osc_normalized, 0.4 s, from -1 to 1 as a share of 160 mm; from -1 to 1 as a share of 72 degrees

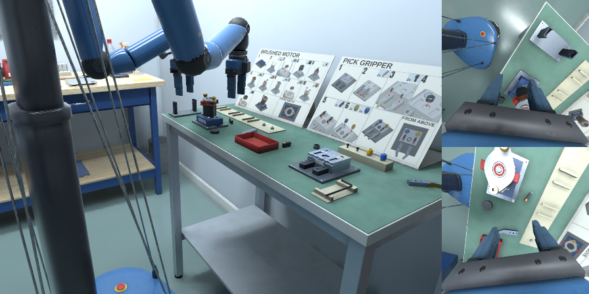R 532 -36 136, 0 0 -100, 94 34 0, 70. L 425 140 131, 4 0 -100, 97 22 4, 52. Base. Camera -318 -892 380, 63 69 -36, 74 -67 1

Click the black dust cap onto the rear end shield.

[0.134, -0.456, -0.080, 0.003, -0.001, 0.439, -0.48, 0.023, -0.554, 0.046, 0.000, -0.006, -0.172, -0.11, 0.000, 0.000, 0.000]
